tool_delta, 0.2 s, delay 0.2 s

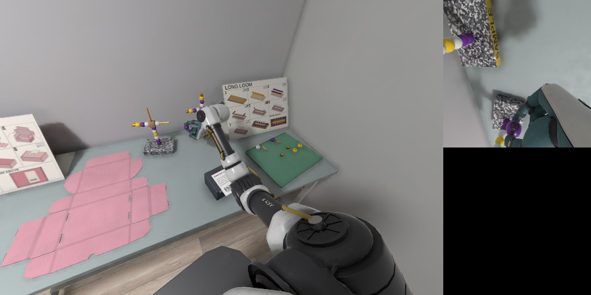R -154 464 608, -92 17 36, 18 98 -2, 10, tips 15 29 124, 16 63 125, 7 45 63, -10 43 56, -22 41 51. Base. Head -35 41. Camera 628, 3 70 71, 100 -4 0

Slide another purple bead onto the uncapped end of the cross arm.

R482481550516495503490t500508498i501493498m500500500r500500500l501500500 B500500500 E500500
